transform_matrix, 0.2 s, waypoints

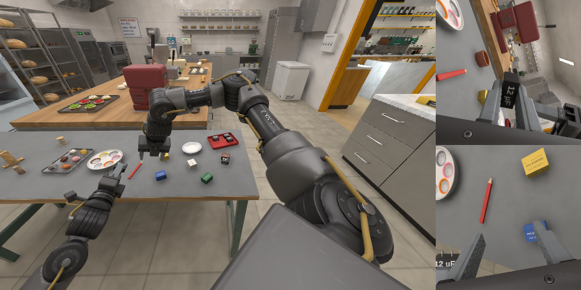R 656 -217 974, 48 12 -87, -38 -86 -33, 67. L 670 -95 979, 78 -63 0, -32 -39 87, 19. Camera 111 -63 1391, 56 -58 -59, -72 -69 0
right matrix: 0.790 -0.383 0.479 0.656 -0.492 -0.862 0.123 -0.217 0.365 -0.333 -0.869 0.974; gripper: 0.067
left matrix: 0.544 -0.318 0.776 0.670 0.673 -0.388 -0.630 -0.095 0.501 0.865 0.002 0.979; gripper: 0.019

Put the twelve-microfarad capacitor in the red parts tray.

right matrix: 0.703 -0.461 0.542 0.699 -0.611 -0.781 0.128 -0.175 0.364 -0.421 -0.831 0.982
left matrix: 0.544 -0.320 0.776 0.670 0.672 -0.387 -0.631 -0.095 0.502 0.865 0.004 0.979; gripper: 0.000
